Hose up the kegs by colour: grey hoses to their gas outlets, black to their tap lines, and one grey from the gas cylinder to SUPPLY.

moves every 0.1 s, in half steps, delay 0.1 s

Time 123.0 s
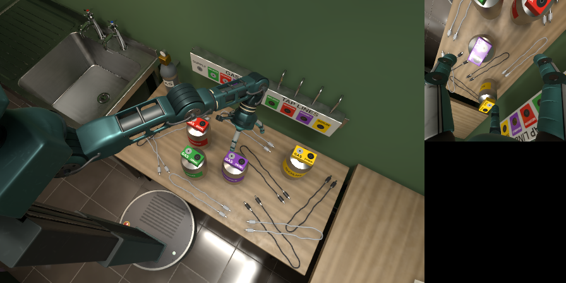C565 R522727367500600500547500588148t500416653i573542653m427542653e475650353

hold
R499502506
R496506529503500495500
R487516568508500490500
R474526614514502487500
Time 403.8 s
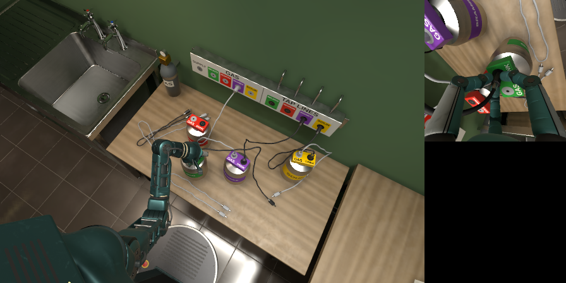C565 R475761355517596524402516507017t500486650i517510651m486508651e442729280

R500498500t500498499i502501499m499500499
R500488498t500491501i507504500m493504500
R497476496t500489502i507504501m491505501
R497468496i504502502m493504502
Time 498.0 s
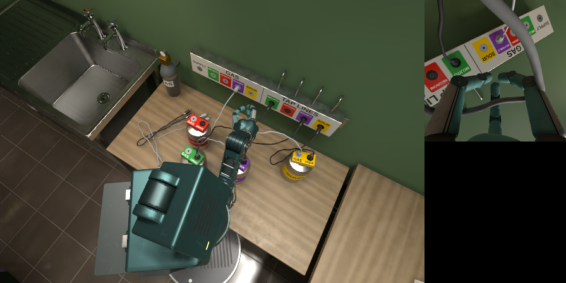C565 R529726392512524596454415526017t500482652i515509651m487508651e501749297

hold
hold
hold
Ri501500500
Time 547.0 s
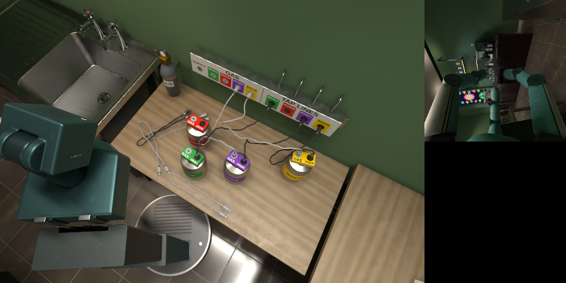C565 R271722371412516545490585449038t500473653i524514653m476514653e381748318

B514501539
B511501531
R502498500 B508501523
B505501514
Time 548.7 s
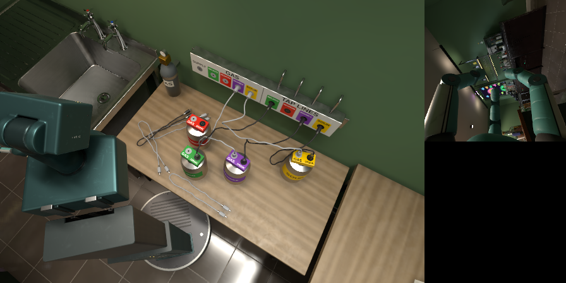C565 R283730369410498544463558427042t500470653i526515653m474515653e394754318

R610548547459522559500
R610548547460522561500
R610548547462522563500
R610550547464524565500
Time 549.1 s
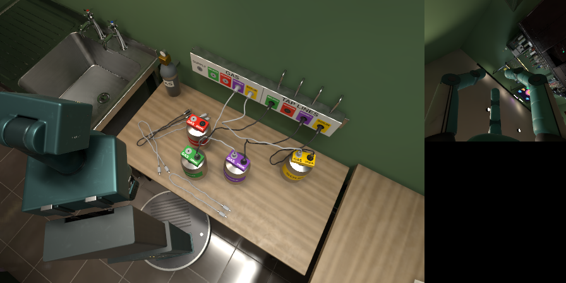C565 R303738377420479557440520423042t500470653i526515653m474515653e403756316

R610550547466526564500
R610550547468528564500
R607550545471528565500
R607548543473530565500
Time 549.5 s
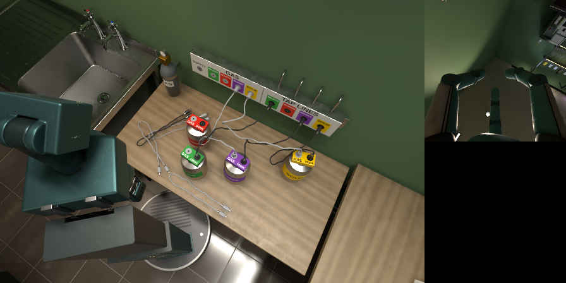C565 R327748388445464576429472435042t500470653i526515653m474515653e409756315

R607548545473530567500
R605546544475532566500
R603546544477534566500
R601544543479536566500
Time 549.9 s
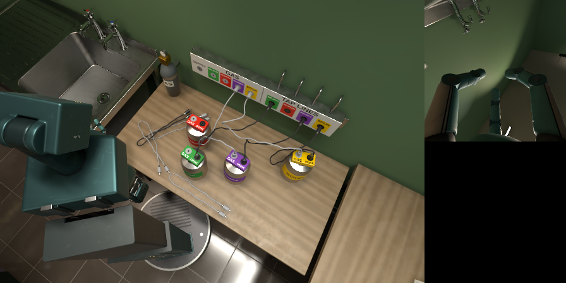C565 R350758397481463591441430459042t500470653i526515653m474515653e411757315

R598546541479536566500
R596546539481538565500
R596546539483540565500
R594544540484542562500
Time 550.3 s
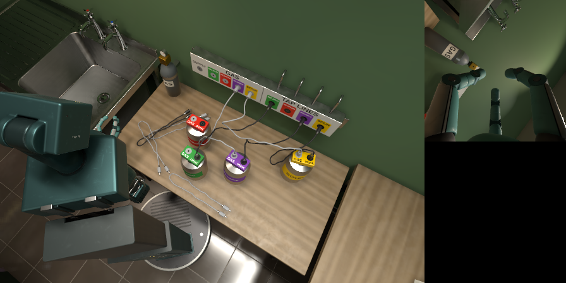C565 R371768406520477595473405482042t500470653i526515653m474515653e412757315

R594544540484544562500
R594544540486544562500
R594542540488546562500
R594540538490546561500
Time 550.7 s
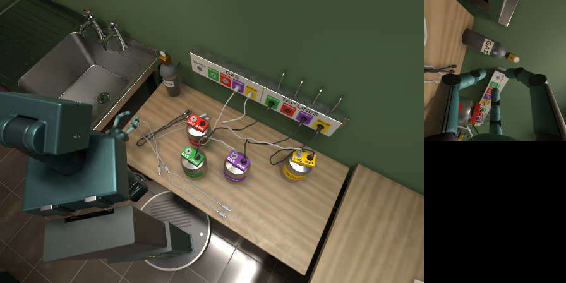C565 R392778414553503585514401495042t500470653i526515653m474515653e410756318

R594540538490546561500
R596542538492546561500
R596542538492548561500
R597542535492548561500
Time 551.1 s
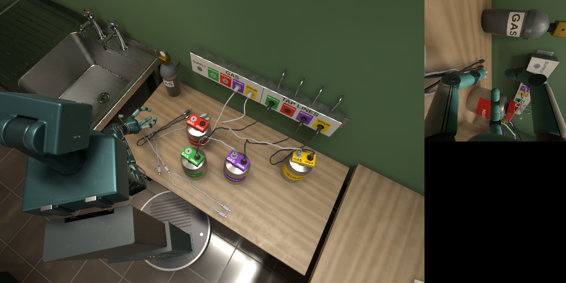C565 R412787422569536562553416490042t500470653i526515653m474515653e409756324

R597542535494546560500
R599542533494544560500
R597540533496542560500
R590536530498540558500
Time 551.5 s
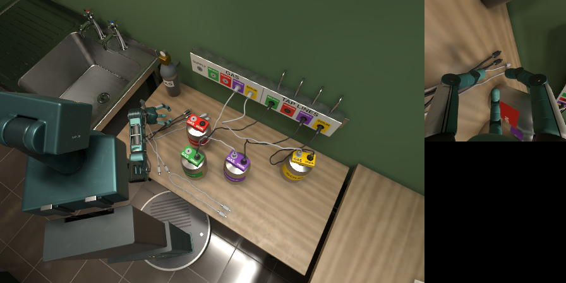C565 R432797428564568537577443471042t500470653i526515653m474515653e412754336

R581534526498536551500
R564526522500528539500
R548520515500520529500
R528512508502512518500
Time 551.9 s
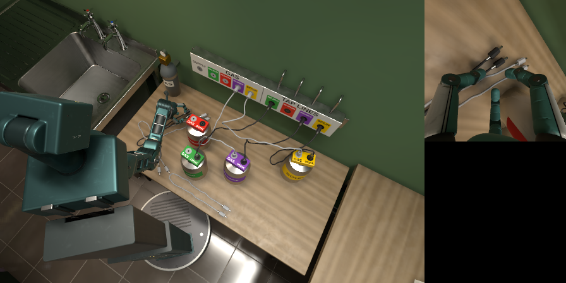C565 R448805434543588522582472451042t500471653i526515653m474515653e422749348

R515506503500508510500
hold
hold
hold
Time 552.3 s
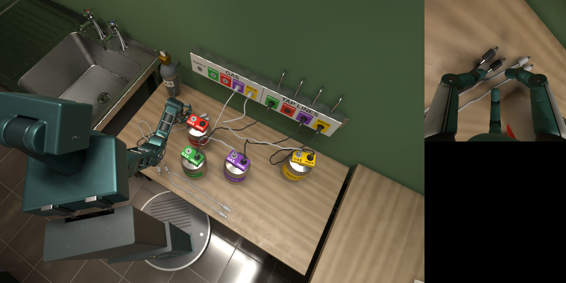C565 R452806435536592519581480445042t500471653i526515653m474515653e426747351

R500500500
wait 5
R509510502500498500500
R515520505500494500500
R520524506500494500500
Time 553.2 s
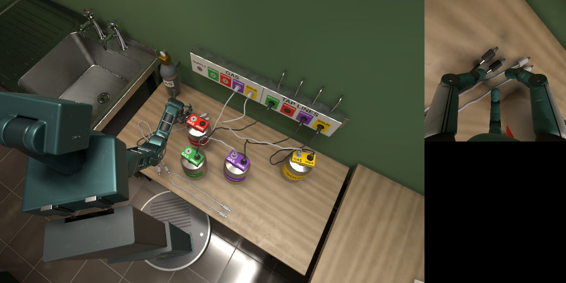C565 R453808435536591519582479446042t500471653i526515653m474515653e426747352

R517522505
R511524502500498500500
R504528501
R500526500
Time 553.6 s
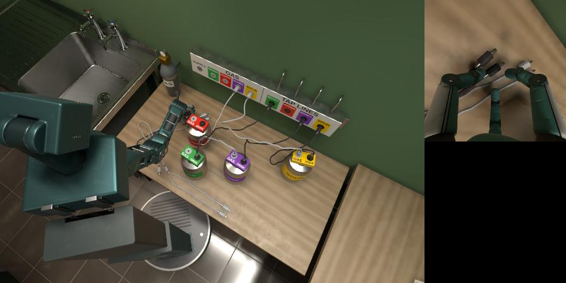C565 R456813436535591520583479449042t500470653i526515653m474515653e428745354

R498518502
R494508509
R488502519
R486500521
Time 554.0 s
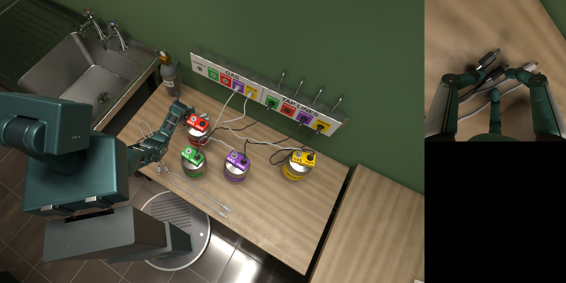C565 R455816437535591520583479449042t500471653i526515653m474515653e428744355

R488498521
R492484512
R496468503t500503500i497498500m503498500
R499464486t500505500i495497500m505497500
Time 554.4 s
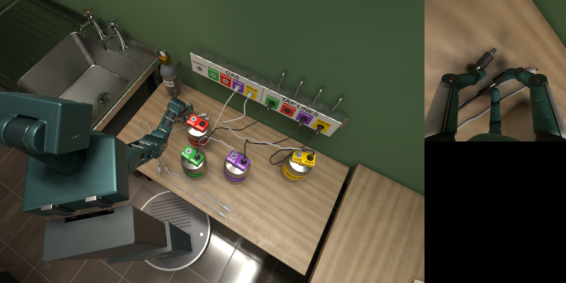C565 R453814441535591520583479449042t500471653i526515653m474515653e428743359

R497468474t500505500m505497500
R496472468t500505500i495497500m505497500
R494476473500500500500t500511496i486492494m514492494
R497486484t500502500i498499500m502499500
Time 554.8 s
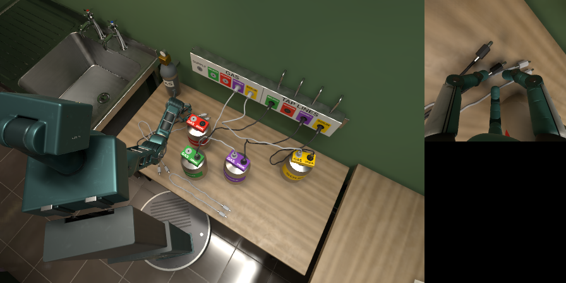C565 R452807436535591520583479449028t500478652i519511653m481511653e426746353

R499496494
hold
hold
hold
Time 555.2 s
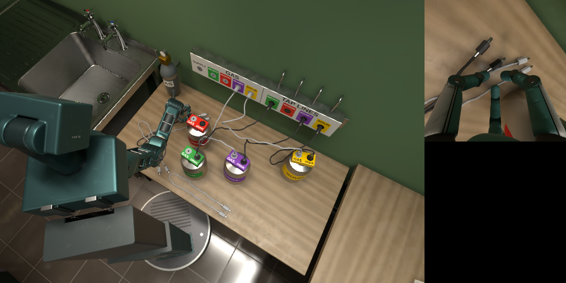C565 R452806434535591520583479449025t500479652i518510652m482510653e426747351

R506512509
R510524518
R513528522
R512526518502502502500
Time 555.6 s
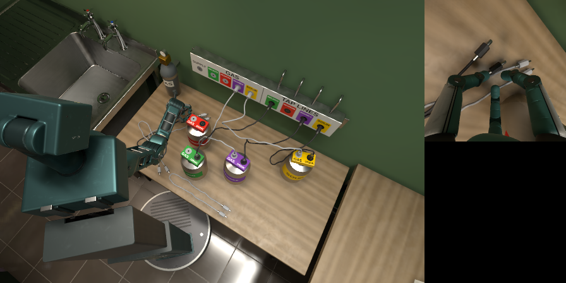C565 R453809436535591520583479449026t500479653i518511653m482510653e427746353

R508528509
R503530504
R500528500
R500524500
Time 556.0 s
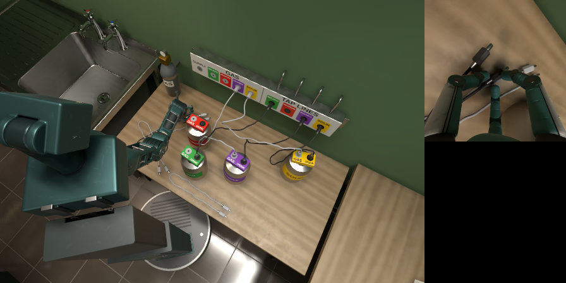C565 R455815439535591521583480448025t500479653i518510652m482510653e428744357

R502520500
R506518501
R511516504
R513516505
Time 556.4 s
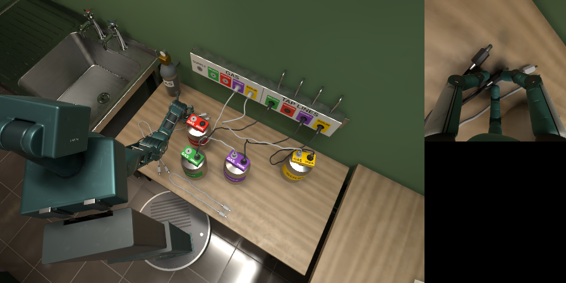C565 R455816439536591522583480447025t500479653i518510651m482510652e429743357

R509516502498500500500
R504512501501500496500t500503500i501501501m498501501
R502512502504500489500t500505500
R506512501509500484500t500505500
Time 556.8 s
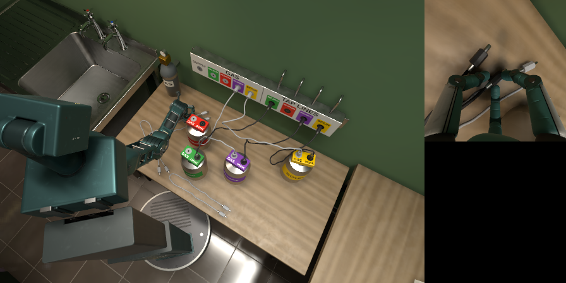C565 R457816440538590522582479447024t500480653i519511652m483510651e429743358

R504512501514500477500t500502499i497498499m500500501
R502512500515500472500t500506497i491495496m506497499
R499512496516500470500t500507496i489494495m507496498
R499512496516500470500t500508497i490494496m508495498
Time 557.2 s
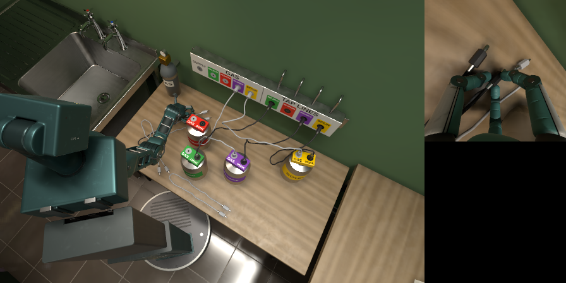C565 R457816440552580530578471445019t500483652i516509651m484509650e425746353

R500510498510498482500t500509496i492495496m509495497
Ri492495496m509495496
R502508502500500498500t500511495i492495496m510494495
hold
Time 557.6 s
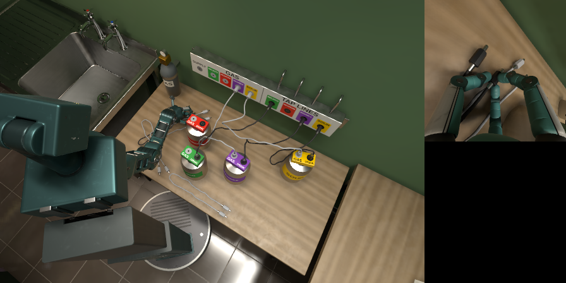C565 R457816440560572535575466443016t500483652i512507650m485509650e422749348

hold
R502502500t500513494i489494494m514492494
R502496500i488493494m515492493
R502486500t500515493i488493493m516491492
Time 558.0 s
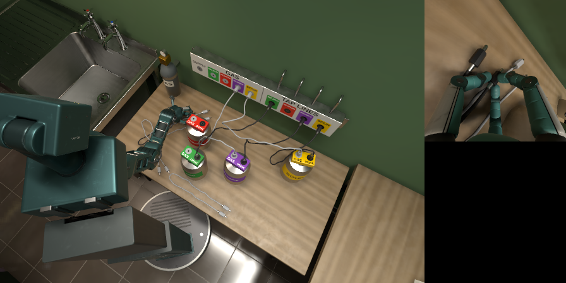C565 R457816440560572535574465443014t500483652i510506649m485509651e421749348

R502478500t500516492i488493493m517490490
R500470500t500517492i489494493m519489489
R500470498t500517491i488493492
R500480500t500518490i488493492m521488487
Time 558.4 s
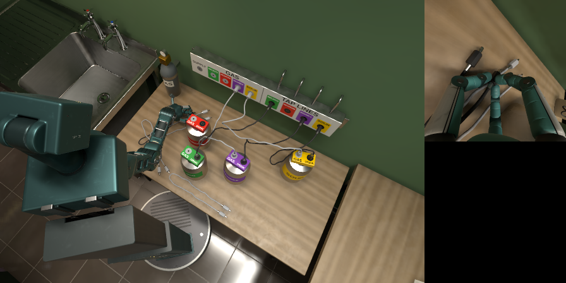C565 R457812440560572535574465443012t500484652i507504647m485509651e421750347

Rt500519490i488493492
Ri488493492m523487486
R500500500t500520489i487492491m524486485
R500496502500500502500t500521488i486492490m524486483
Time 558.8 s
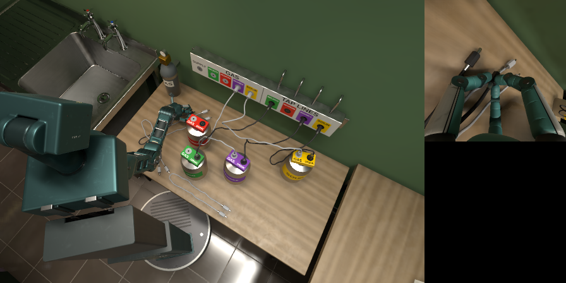C565 R457810440560572535574465443011t500484652i507504647m485509651e421750346

R504476509506506507500t500522488i485491490m525485483
R512452518511512514500t500522487i484491489m526485482
R519422525515516521500t500523487i484491488m527484481
R524402528518520529500t500524486i483490487m528484480
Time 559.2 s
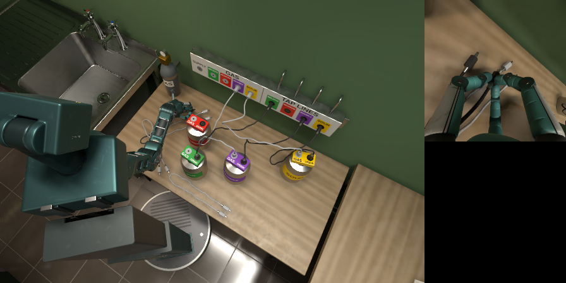C565 R459801443556575535573476436011t500484652i506504647m485509651e423749347

R527390523520524537500i482490486m529483479
R527388513519524543500t500525485i481489485m529483478
R527384503516522546500t500526484i481489484m530482477
R525384493514518546500i480489484m531482476
